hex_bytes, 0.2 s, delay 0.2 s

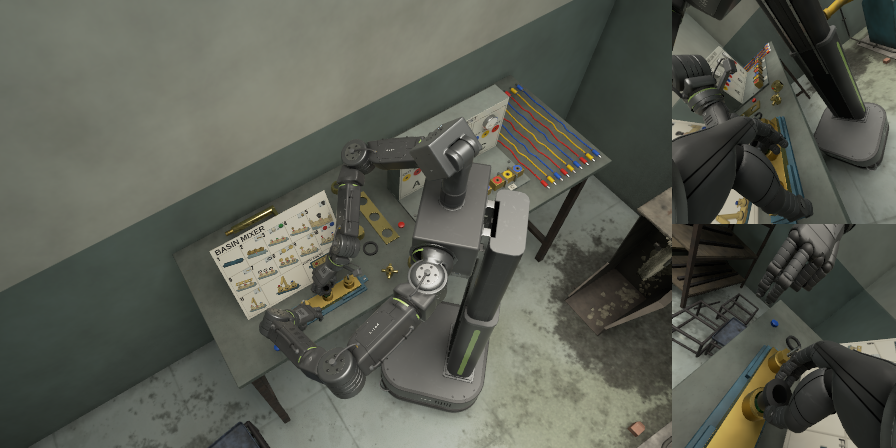R -159 1590 725, 0 100 0, -87 0 -50, 29, tips 13 18 104, 20 59 105, 6 60 105, -8 36 47, -18 35 43. L -203 1549 582, -1 100 -1, -72 -1 -69, 63, tips 13 -1 105, 20 -77 105, 5 -77 105, -8 -34 55, -18 -33 50. Base. Camera 1692, -7 85 52, 100 8 0

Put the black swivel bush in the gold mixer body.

7FE7FE83E800800800D3E7FF7FD7F480080080080080080080080080080080080080080080080080080038C800800800800800800800800800800800800800800800800800800
